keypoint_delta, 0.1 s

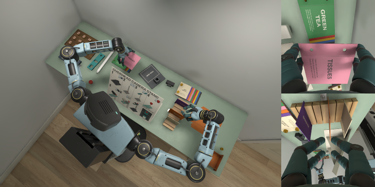R 278 1054 198, -52 81 28, -57 -8 -81, 12, tips 19 -14 131, 19 14 131, -19 14 131, -19 -15 131. L -130 1104 646, 17 97 14, 62 -22 76, 112, tips 19 68 130, 19 -68 129, -19 -68 129, -19 68 129. Base. Camera 2009, -2 95 30, 100 2 0

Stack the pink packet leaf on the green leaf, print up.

R504523482508502507504505498t500500500i500500500r500499500 L463535548458526481477485475t500496502i500506502m500507503r500494503 B500500500
